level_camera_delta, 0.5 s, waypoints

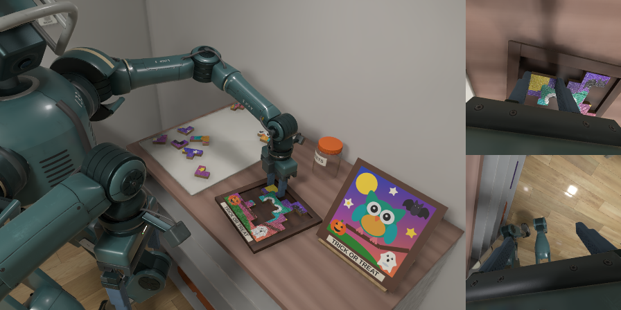R -145 506 349, 0 100 0, -20 0 -98, 110. L 130 729 790, 0 100 0, 48 0 -88, 44. Base. Camera 756, 0 61 79, 100 -1 0

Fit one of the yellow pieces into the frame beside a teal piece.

L500504500500500500510 B500500500
